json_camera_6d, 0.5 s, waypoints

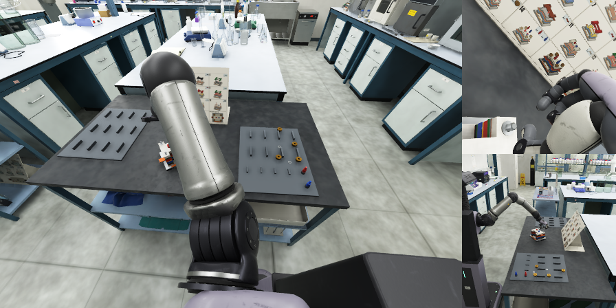R -234 -110 743, 0 65 76, 15 -75 65, 12, tips 15 22 91, 14 56 92, 6 37 62, -8 34 56. Base. Head -86 49. Camera 604, 0 -66 -75
{"arm": {"position": [-0.234, -0.110, 0.743], "rotation": [-0.988, -0.115, 0.100, 0.152, -0.747, 0.647], "gripper": 0.012, "thumb": [0.015, 0.022, 0.091], "index": [0.014, 0.056, 0.092], "middle": [0.006, 0.037, 0.062], "ring": [-0.008, 0.034, 0.056]}, "base": [0.000, 0.000, 0.000], "head": [-1.499, 0.852]}

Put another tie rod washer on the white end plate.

{"arm": {"position": [-0.201, -0.106, 0.737], "rotation": [-0.984, -0.134, 0.117, 0.178, -0.743, 0.645], "gripper": 0.014, "thumb": [0.014, 0.020, 0.091], "index": [0.013, 0.058, 0.092], "middle": [0.006, 0.037, 0.062], "ring": [-0.008, 0.034, 0.055]}, "base": [0.000, 0.000, 0.000], "head": [-1.498, 0.851]}
